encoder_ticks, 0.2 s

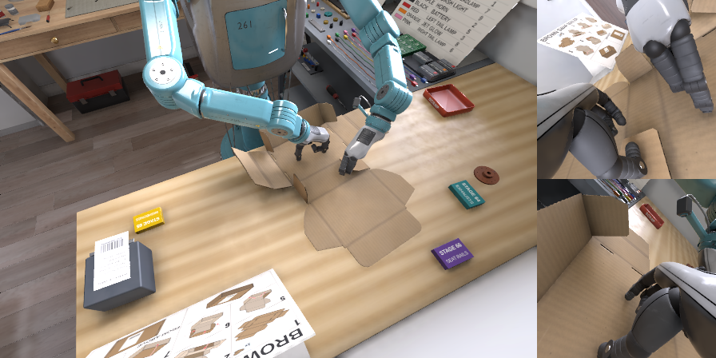R joints 78 18 -88 75 92 -48 -37, 522 16 757, 0 1 -100, 8 100 1, 48, tips 16 3 124, 16 87 125, 6 44 73. L joints 61 23 -54 67 77 -50 -38, 620 77 760, 9 -15 -98, -48 86 -18, 17, tips 17 -24 106, 17 -69 108, 6 -44 74. Torso joints 226. Base. Camera 927 -276 1369, -51 18 -84, 39 92 -4
2940,2257,1051,2904,3092,1506,1624,48,16,3,124,16,87,125,6,44,73,2747,2308,1431,2815,2924,1484,1614,17,17,-24,106,17,-69,108,6,-44,74,226,0,0,2048

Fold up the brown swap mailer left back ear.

2928,2253,1047,2889,3093,1512,1609,46,15,5,125,15,88,125,6,44,72,2742,2290,1430,2784,2926,1497,1592,17,17,-25,107,17,-70,108,6,-44,74,226,0,0,2048
